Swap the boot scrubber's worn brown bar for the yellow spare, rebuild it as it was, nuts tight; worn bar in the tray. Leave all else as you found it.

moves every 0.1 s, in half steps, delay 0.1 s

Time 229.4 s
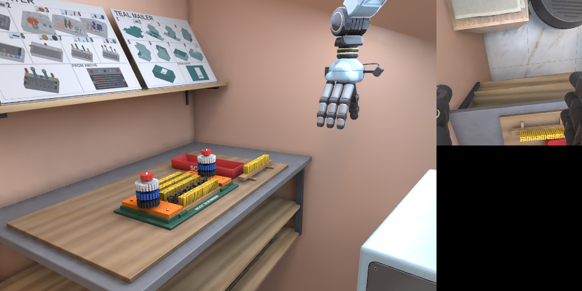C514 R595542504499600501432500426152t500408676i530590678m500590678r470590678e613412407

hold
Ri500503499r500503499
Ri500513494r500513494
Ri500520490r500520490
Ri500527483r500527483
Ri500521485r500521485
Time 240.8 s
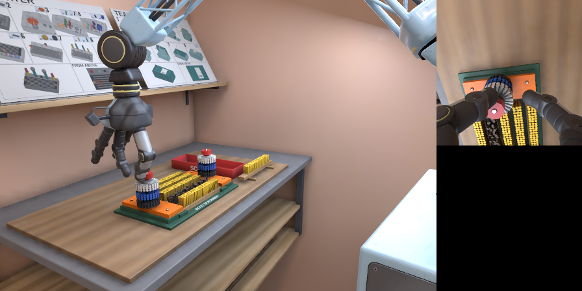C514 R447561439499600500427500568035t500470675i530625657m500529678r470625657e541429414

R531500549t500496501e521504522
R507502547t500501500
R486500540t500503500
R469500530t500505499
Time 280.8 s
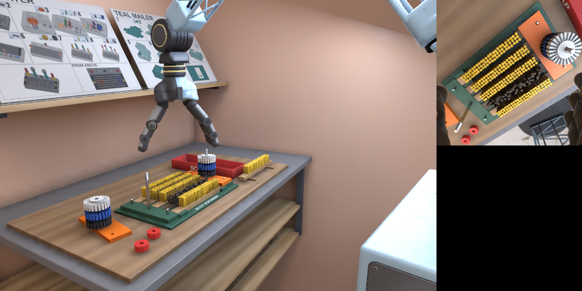C514 R472551474500600499598500519152t500402673i530595676m500595676r470595676e544423406

R565478571502590496500
R551506553502570496500
R534536537503548499500
R518554519503526499500
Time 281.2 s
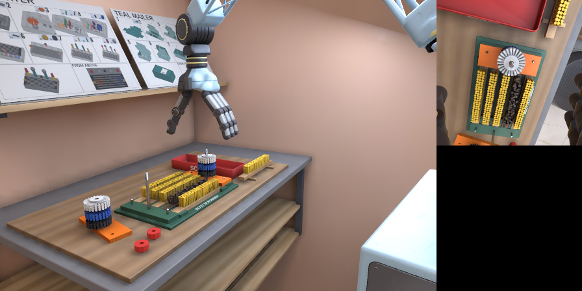C514 R486549489501600499588499452152t500402673i530595676m500595676r470595676e543424408

R506552507
R500534500501502498500
hold
hold
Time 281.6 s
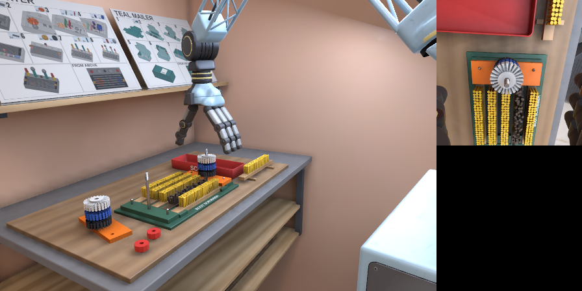C514 R487558491501600499583498445152t500402673i530595676m500595676r470595676e540427410

hold
R498526499500498500500e499508513
R496552498
R496568500
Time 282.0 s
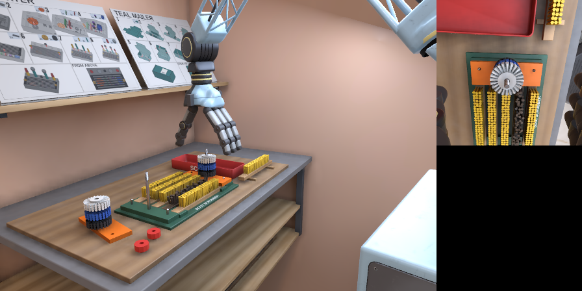C514 R487561491501600500584499445152t500402673i530595676m500595676r470595676e540429412

R494570499
R496562498
R498552499
R501544498
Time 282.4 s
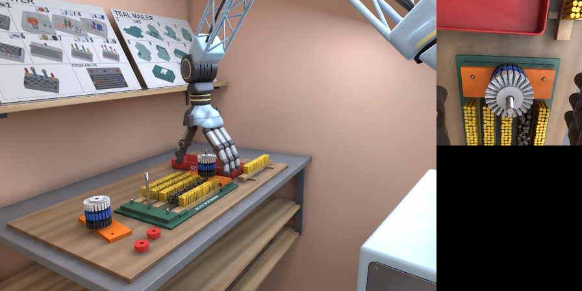C514 R486575491502600499584498445152t500402673i530595676m500595676r470595676e535435417

R501538498
R500524500
hold
hold
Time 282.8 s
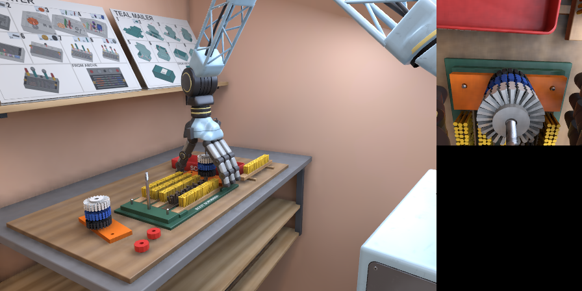C514 R486582491502600499584498445152t500402673i530595676m500595676r470595676e533437418

hold
R504500502t500502501i500497501m500497501r500497501
R505500502t500506503i500493503m500494503r500494503
Rt500509502i500490502m500491502r500491502
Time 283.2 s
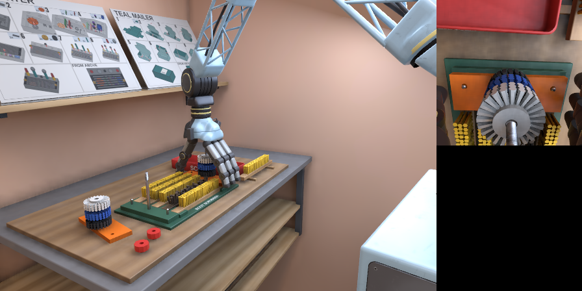C514 R486582491501600500584499445152t500403673i530594676m500594676r470594676e533437418

R502500501500498500500t500511502i500489501m500489501r500489501
Ri500494500m500494500r500494500
R500498500500500500500t500491497i500500501m500501500r500501500
Rt500497501i500497502m500498502r500499502
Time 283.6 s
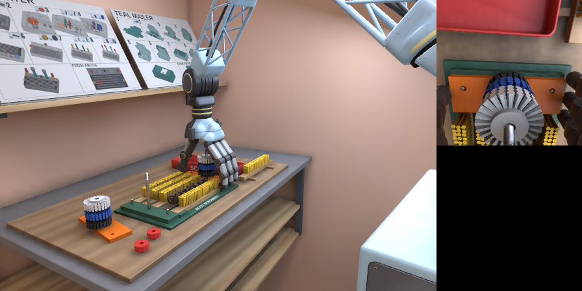C514 R487582491501600499584498446152t500409674i530585677m500586677r470585677e533437419

R500498500t500505503i500494503m500494503r500494503
Rt500519508i500485502m500485502r500486502
hold
hold
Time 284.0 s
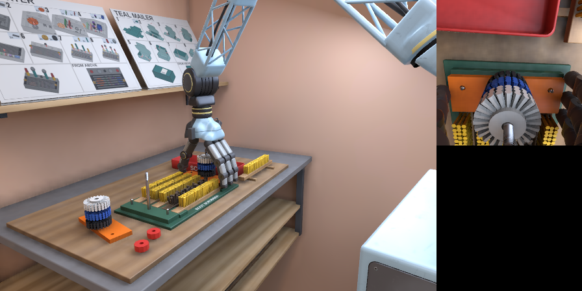C514 R487582491501600499584499446151t500408676i530582679m500582679r470581679e534437418

Ri500490502m500490502
R500500500500500500500i500490502
hold
hold
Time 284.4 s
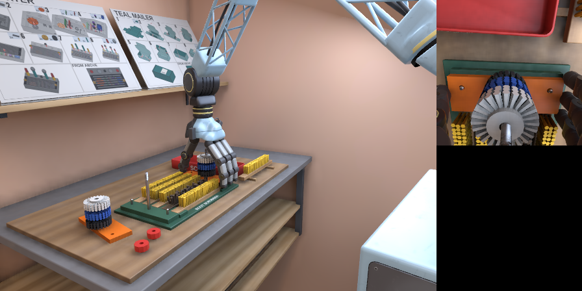C514 R487582491501600500584499446151t500407676i530581678m500581678r470580678e534436418

hold
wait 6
R500484500
R500468500
R500454500t500515505
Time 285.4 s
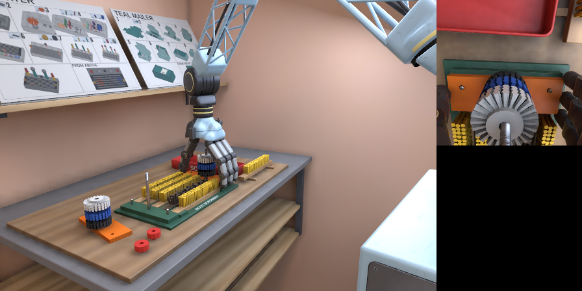C514 R487580491501600500584499446151t500407676i530581678m500581678r470580678e535435417

R500448500
R499444502
R499446502
R499446502
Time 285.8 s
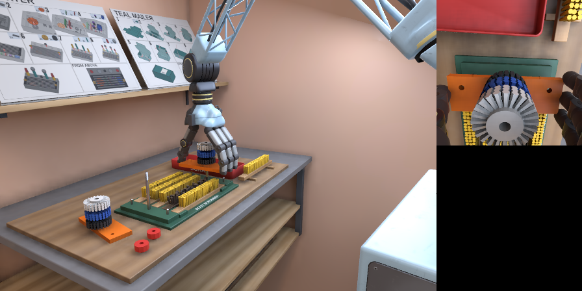C514 R487570491501600500584499446151t500407675i530581678m500581678r470580678e537431414

R500448500
R500446500
R500446500
R500444500
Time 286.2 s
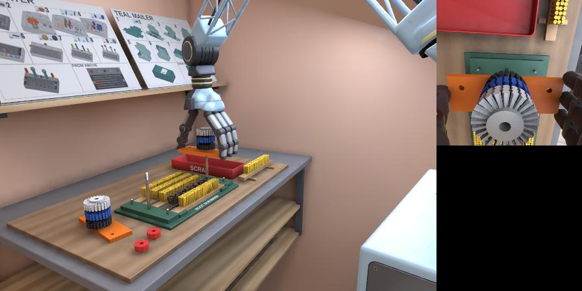C514 R487558491501600500584499446151t500407675i530580678m500581678r470580678e541426409

R499444502
R501450507e518488495
R504462515
R509482533
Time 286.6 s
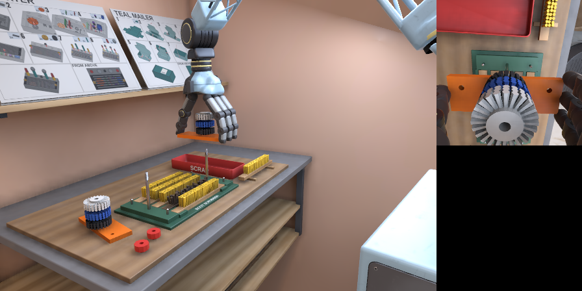C514 R487547492501600500584499446151t500407675i530580678m500581678r470580678e544423407

R514504548500498500500
R518518567
R523526581500498500500
R527530591500496500500
